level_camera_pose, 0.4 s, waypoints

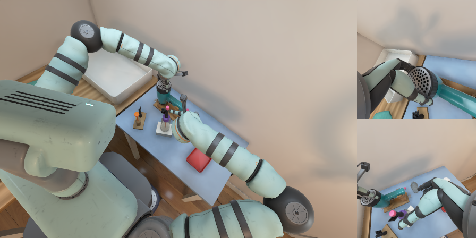R 85 544 330, -45 65 61, 88 43 19, 60, tips 13 -10 103, 13 87 104, 5 37 63. L 8 648 554, 7 98 -16, 39 -17 -91, 73, tips 13 3 105, 18 -82 106, 3 -81 105. Base. Camera 835, 11 87 48, 99 -13 0
R521636332455565561588543519060t500500500i500500500m500500500 L502662388507598484539483409073t500500500i500500500m500500500 B500500500

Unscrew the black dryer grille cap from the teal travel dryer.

R521636333455565561588543519060i500502500 L502662388514599489578483439077t500503500i500497500m500497500 B500501500
